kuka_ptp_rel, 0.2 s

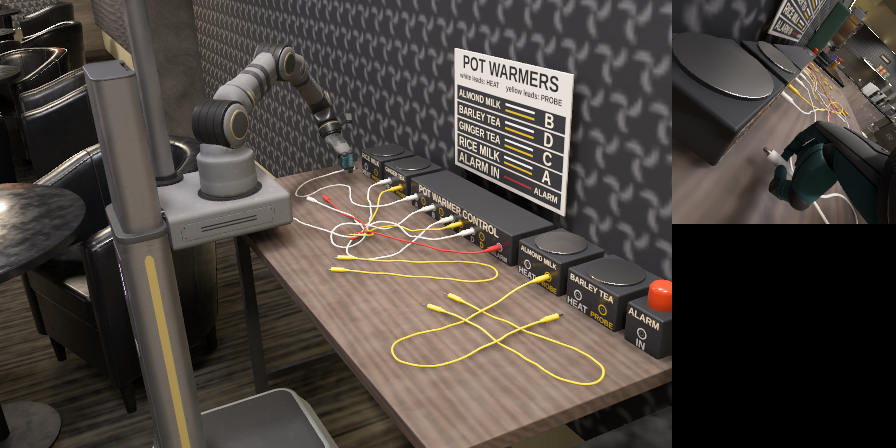R joints -38 63 7 67 -35 79 155, 463 235 847, 11 -1 -99, -7 -100 0, 0, tips 14 29 90, 15 47 92, 5 37 53. Torso joints 593. Base. Camera -293 -1512 1513, 34 85 -40, 91 -40 -7

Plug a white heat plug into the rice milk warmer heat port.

PTP_REL {A1 0.03, A2 0.14, A3 -0.02, A4 -0.32, A5 0.00, A6 0.12, A7 -0.15}
GRIP(0.0)
